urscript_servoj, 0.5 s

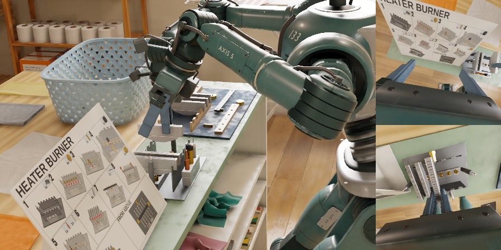R joints 93 13 -94 90 93 -87 82, 443 10 145, 0 0 -100, -8 -100 0, 11. L joints 0 101 26 129 97 -81 40, 386 337 313, 47 -3 -88, -7 -100 -1, 110. Torso joints 379. Base. Camera 88 1441 792, 19 -90 -40, -98 -18 -5
servoj([1.6247, 0.2214, -1.6410, 1.5712, 1.6203, -1.5137, 1.4276]) # right
rq_move(229) # right
servoj([0.0006, 1.7630, 0.4591, 2.2479, 1.6993, -1.4192, 0.6904]) # left
rq_move(0) # left
set_torso([0.379])
set_base([0.000, 0.000, 0.0000])

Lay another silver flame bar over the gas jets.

servoj([1.5664, 0.1807, -1.6952, 1.5388, 1.5622, -1.4425, 1.4357]) # right
rq_move(255) # right
servoj([0.0010, 1.7635, 0.4601, 2.2465, 1.7018, -1.4193, 0.6892]) # left
